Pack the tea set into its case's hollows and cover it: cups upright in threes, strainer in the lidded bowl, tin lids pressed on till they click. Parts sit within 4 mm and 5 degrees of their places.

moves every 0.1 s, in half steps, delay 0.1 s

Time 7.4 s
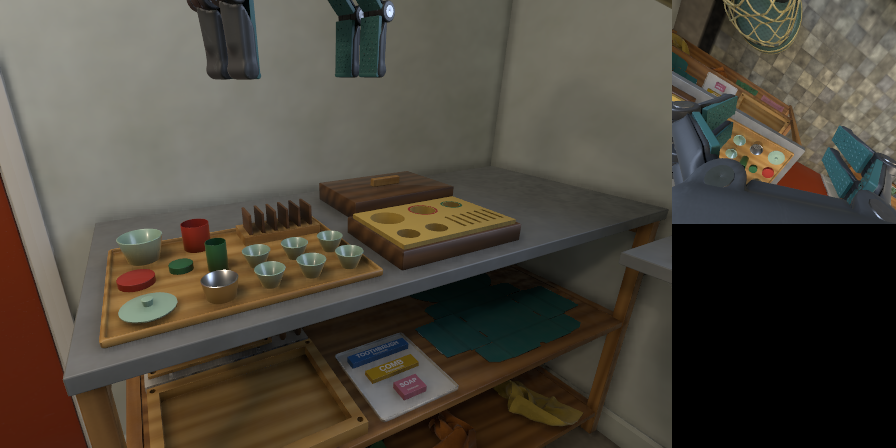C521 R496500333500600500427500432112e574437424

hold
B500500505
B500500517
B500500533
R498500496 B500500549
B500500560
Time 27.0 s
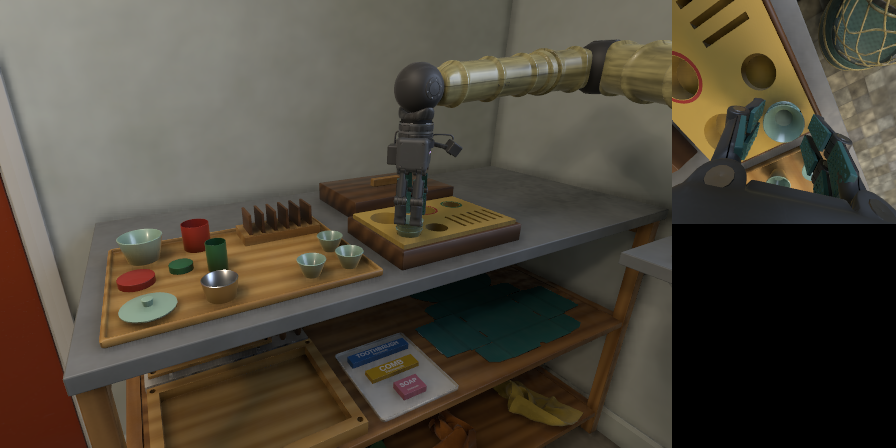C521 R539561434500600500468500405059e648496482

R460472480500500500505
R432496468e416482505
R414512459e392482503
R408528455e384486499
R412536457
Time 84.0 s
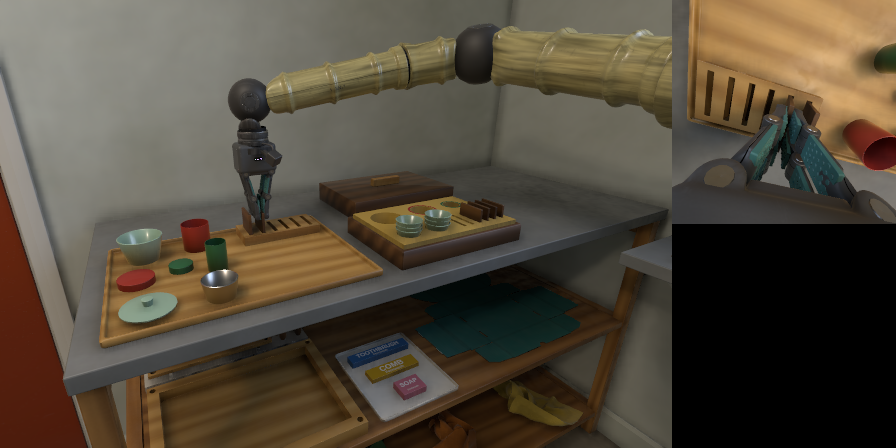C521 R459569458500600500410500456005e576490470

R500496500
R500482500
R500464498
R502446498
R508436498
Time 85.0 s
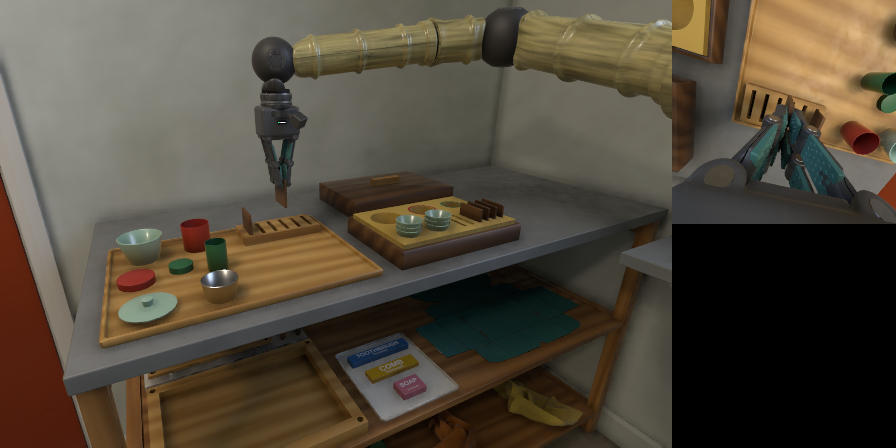C521 R475550457499600501410499455005e591482475

R614478493e604510525
R616482493
R614486493
R614488495
R614492493
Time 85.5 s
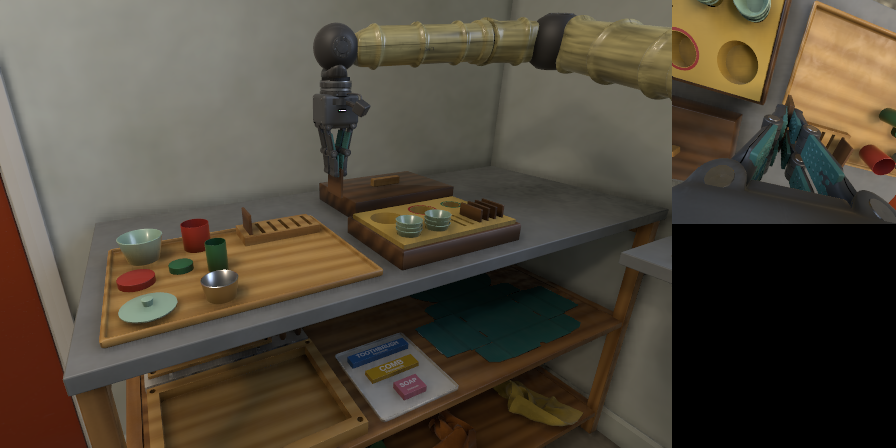C521 R505545456499600501410499455005e620483481

R616496493
R616498493
R614500495
R614502495
R614506493
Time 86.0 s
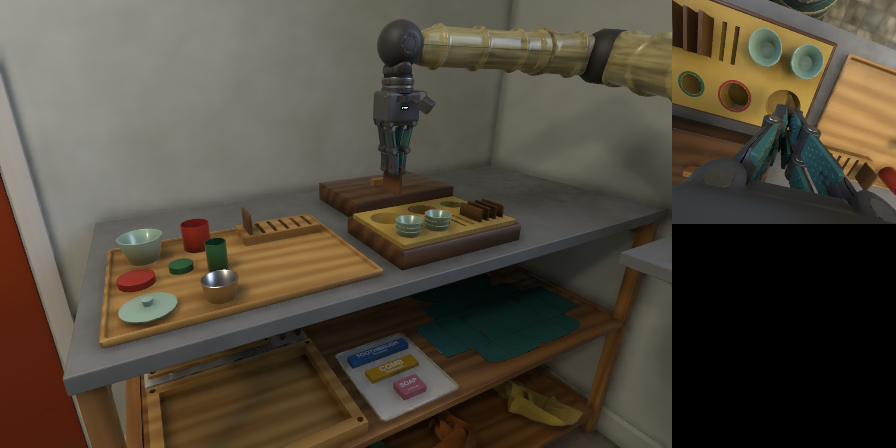C521 R535544455499600500410499455005e650491482

R614512493
R612520493
R608526495
R590534495
R568540494
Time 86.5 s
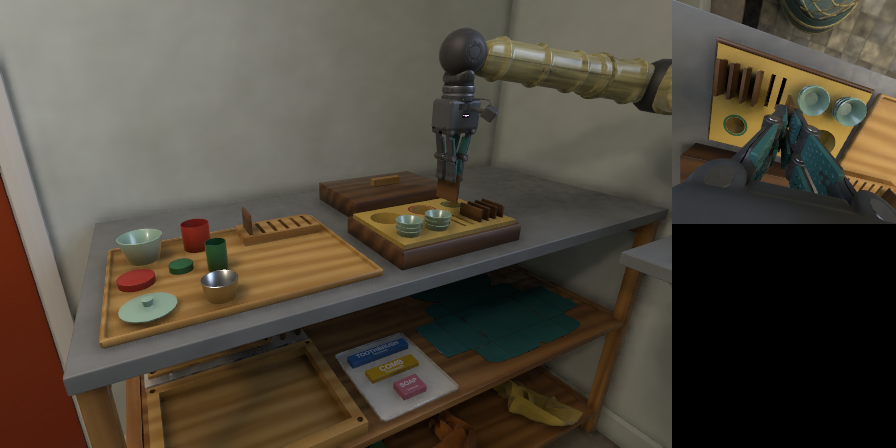C521 R565549453499600500410499455005e680507474

R538536496
R516526498e520506490
R504514498e506492498
Re502498498
hold
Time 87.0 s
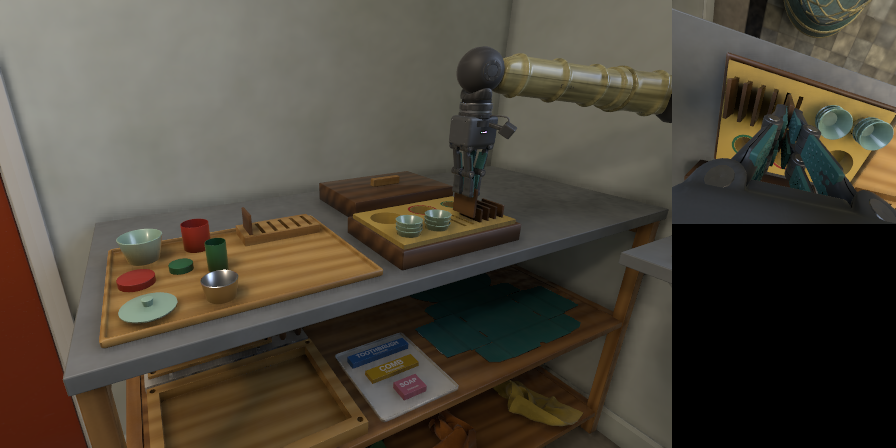C521 R572556453500600500410500455005e690512470

hold
hold
R500498500
hold
hold
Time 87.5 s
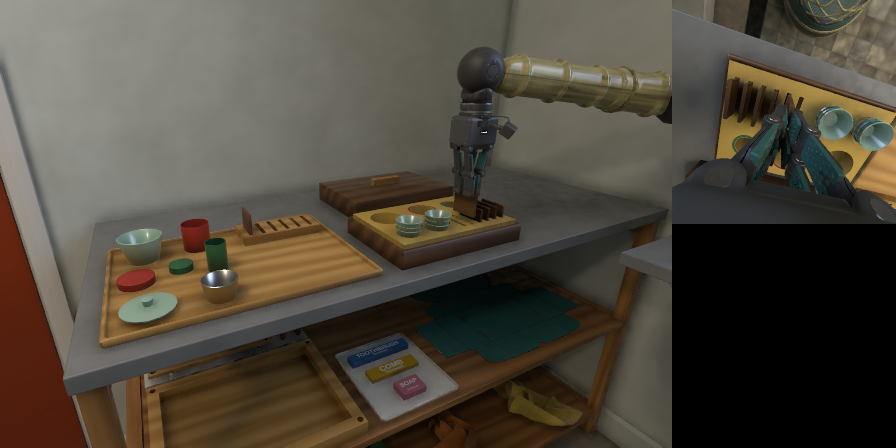C521 R572556453500600500410500455005e690513470

hold
R498508500
R498520502
R500528502
R500532500
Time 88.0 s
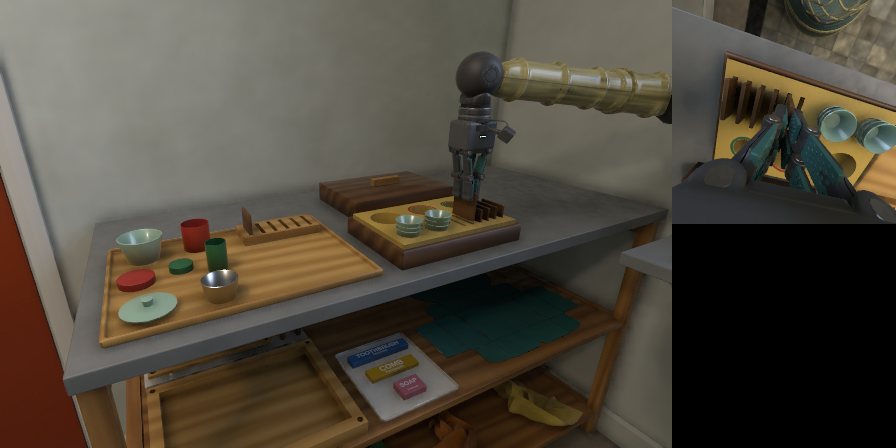C521 R572559453500600500410500455005e690513470

R500532498
R500528498
R500520498
R500514498
R500510498
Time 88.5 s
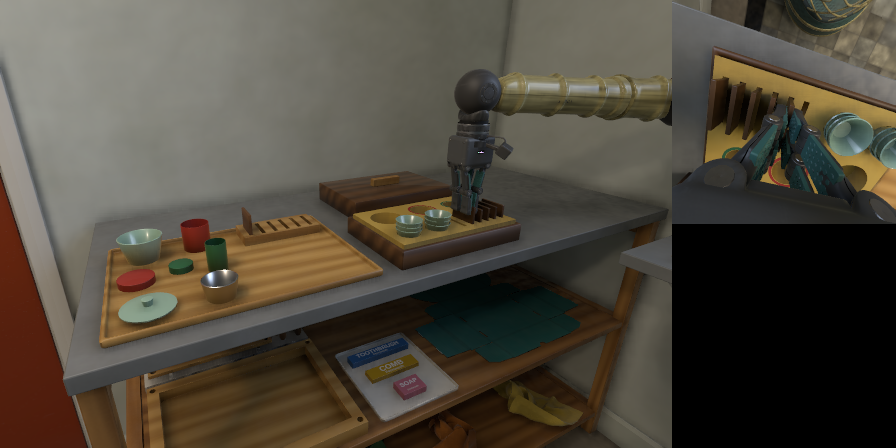C521 R572566453500600500410500455005e691513469

R498506500
hold
R500502498500500500510
R500500498502500500507
hold
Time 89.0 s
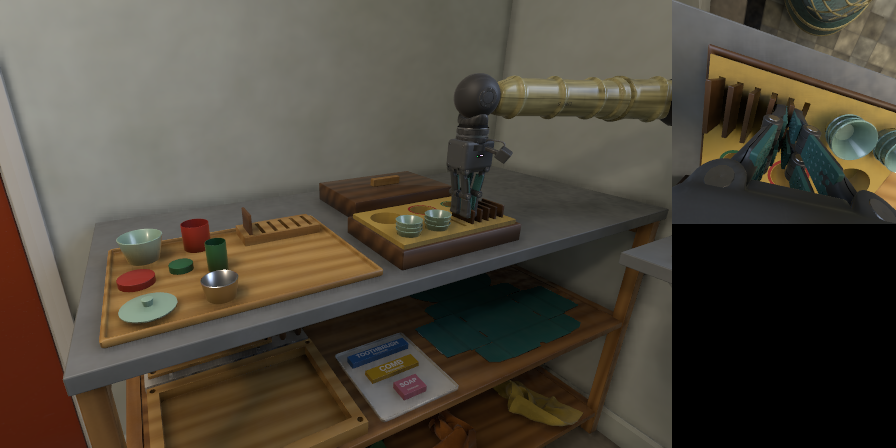C521 R572568453500600500410500455010e691513469

R500498498500500500500
R500498498
R500484500
R500468500
R498452498
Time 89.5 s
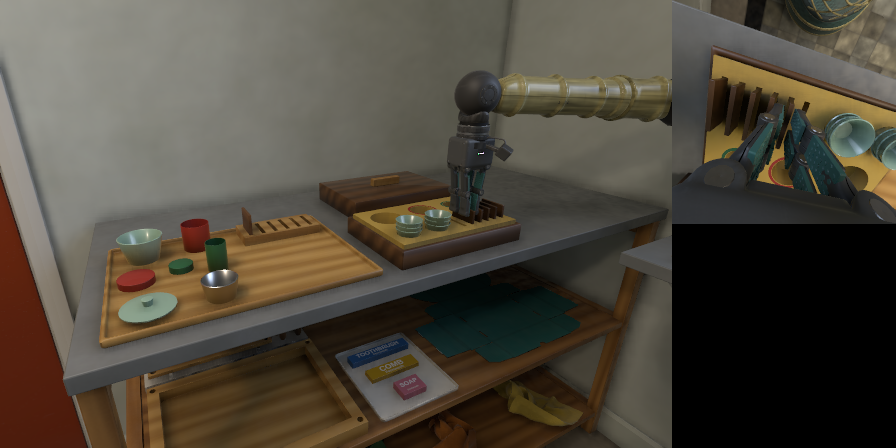C521 R572565454500600500410500455013e691513469

R494442498
R470446500
R442456500500500498503
R414468501
R400480499500500500500
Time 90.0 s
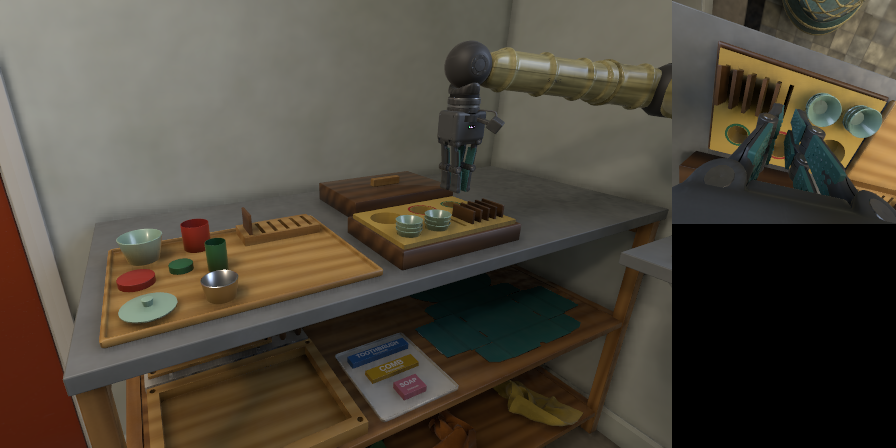C521 R564553453500600500410500455016e683509473

R394488499e394450535
R392492499
R390496501
R392498501
R392500499
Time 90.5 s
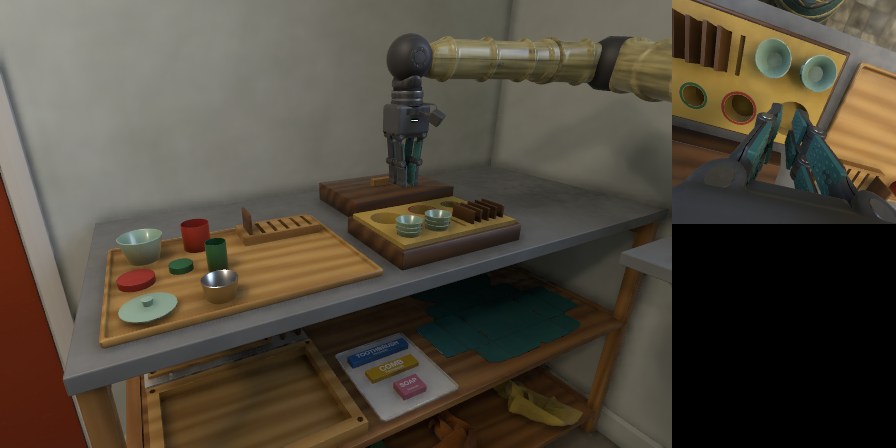C521 R535550454501600500410501456016e654495481

R392502501
R392504501
R392506501
R392508501e398484493
R392508501e398490489
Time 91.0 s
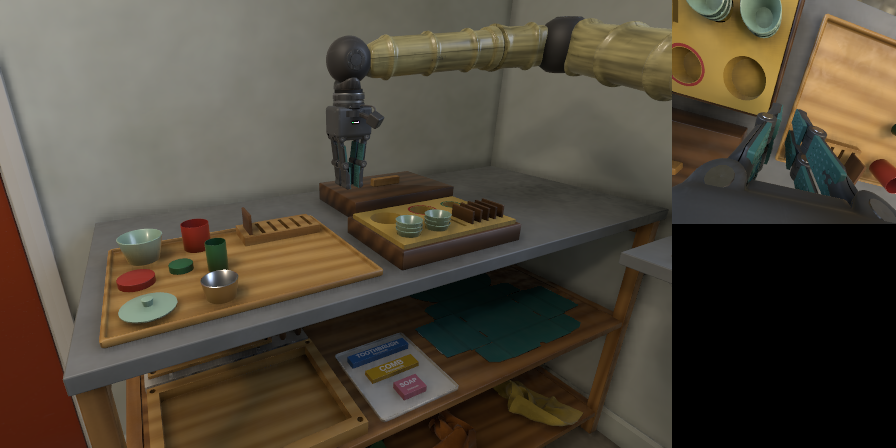C521 R506551454501600500410501456016e625485482

R392512501e400492485
R392510501
R392512501
R394514501
R396518501
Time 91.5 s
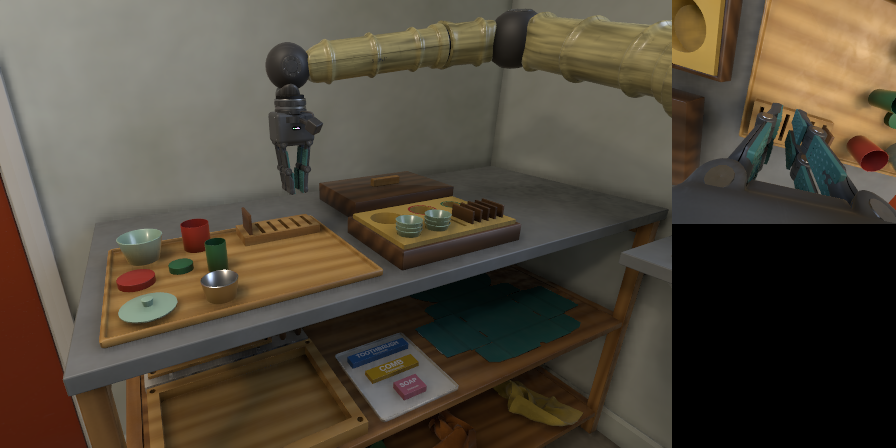C521 R477554454501600500410501456016e597482477

R400518501
R414520501
R430520502
R456518502
R478516502
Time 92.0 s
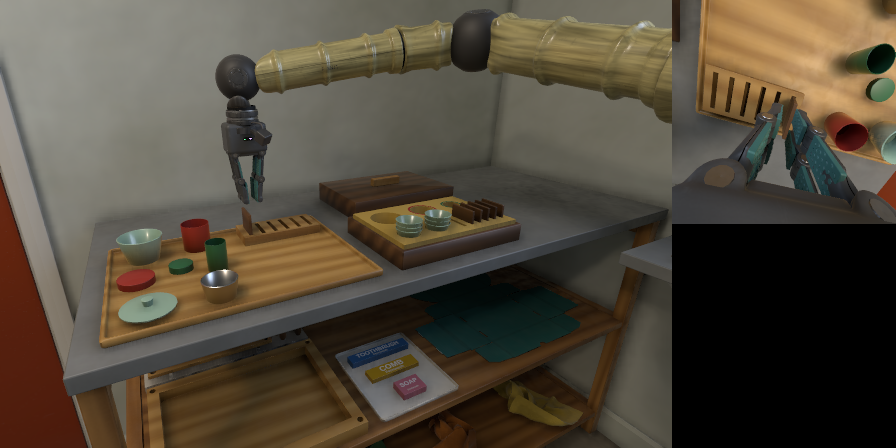C521 R454559454501600500410501456016e573484468

R492508502
hold
R500500500
hold
hold
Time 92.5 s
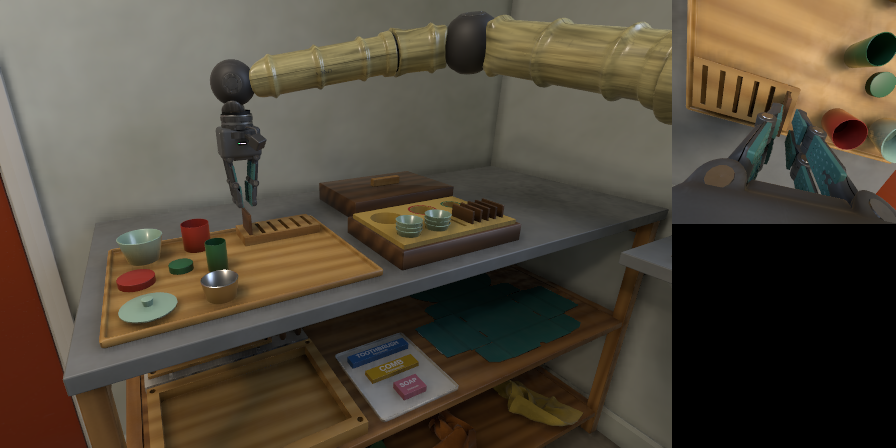C521 R452560454500600501410500456016e570485466

hold
R500510500
R500520500
R500528500
R500528498e498518502
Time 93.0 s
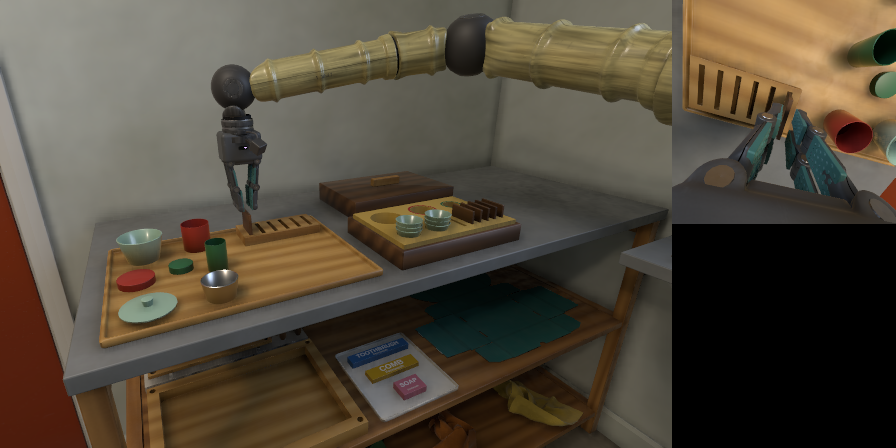C521 R452563455500600501410500456016e570486467

R500524498e500516502
R500518498e502512502
R500512498
R500508498
hold
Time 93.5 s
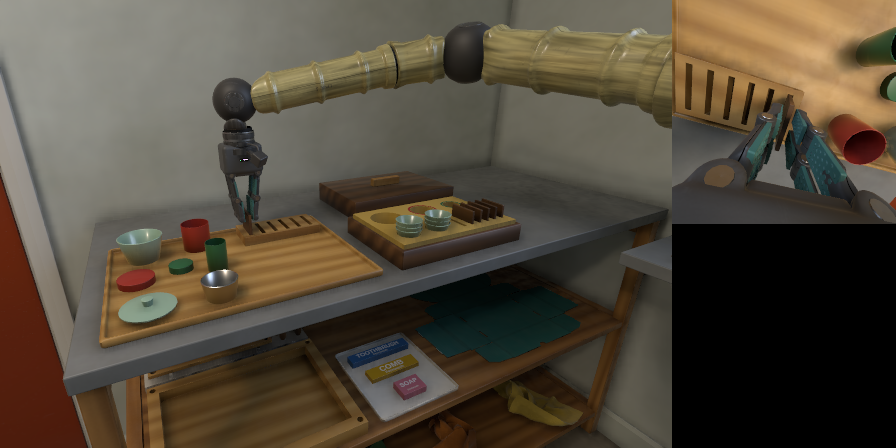C521 R452569454500600501410500456016e570489467

hold
R502498500500500500484
hold
hold
hold
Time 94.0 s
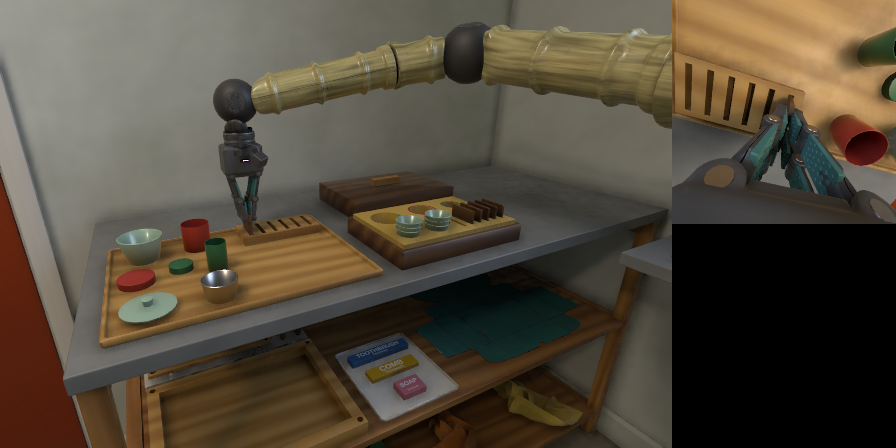C521 R453569455500600500410500456005e570490467

R500496498
R500484498
R500468498
R500454498
R506446498
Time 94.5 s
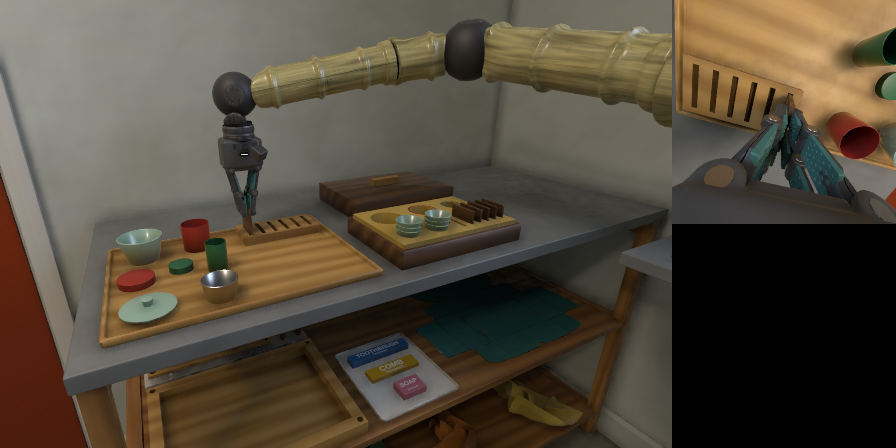C521 R453565455500600501410500456005e570488467

R530446498
R560452498
R584458497
R598462495
R604468495
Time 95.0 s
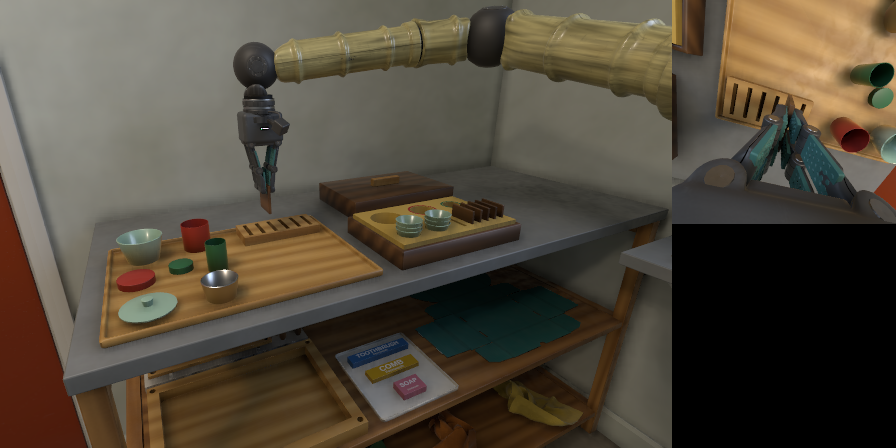C521 R466552454499600501410500456005e582482471

R606474495
R606476495e602506527
R606478495
R608482495
R608484495
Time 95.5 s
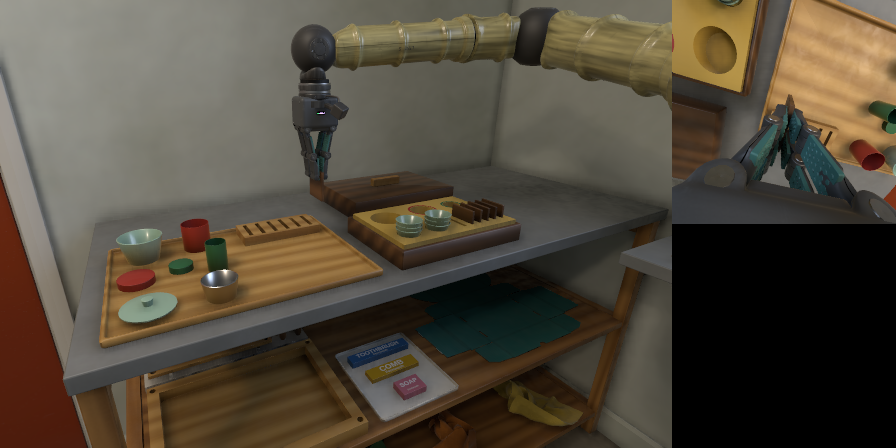C521 R494545453499600501410499455005e609481479

R610486495
R610486493
R608490493
R608494495
R608498495
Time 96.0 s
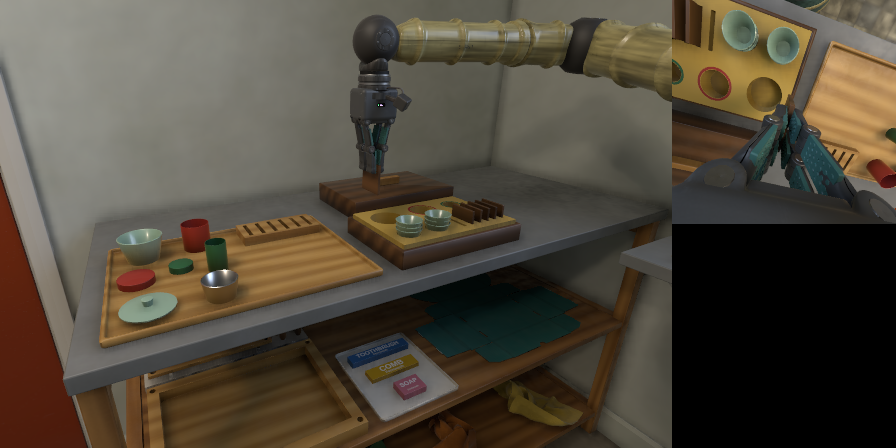C521 R523542452499600501410499455005e637486482

R610502495
R610506495
R608512495
R604524495
R596534495
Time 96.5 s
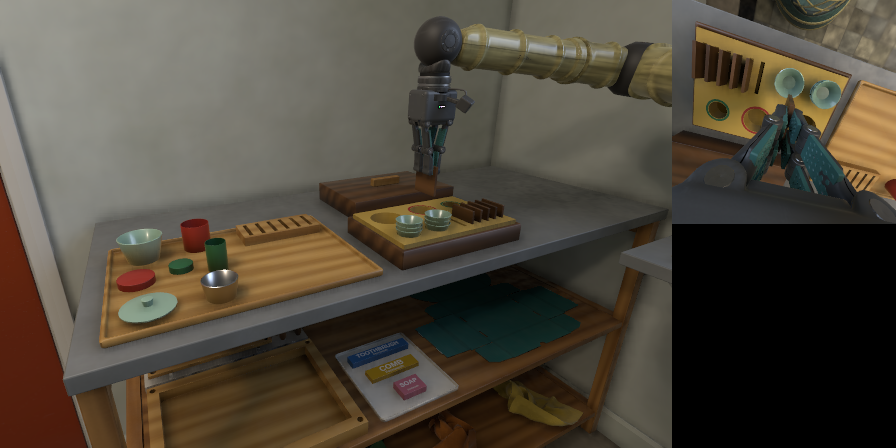C521 R552544451499600501410499455005e666498479

R574544495
R550546496
R526540498
R510528498
R502514498
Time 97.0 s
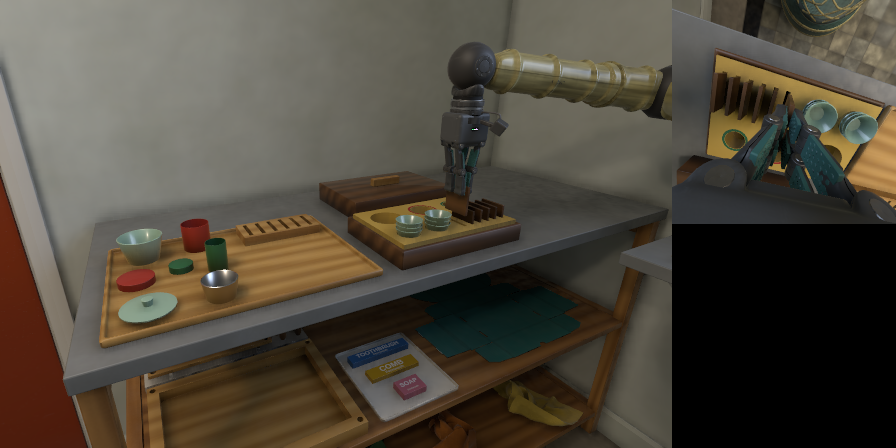C521 R567555451500600500410500455005e684510473

hold
hold
hold
hold
hold
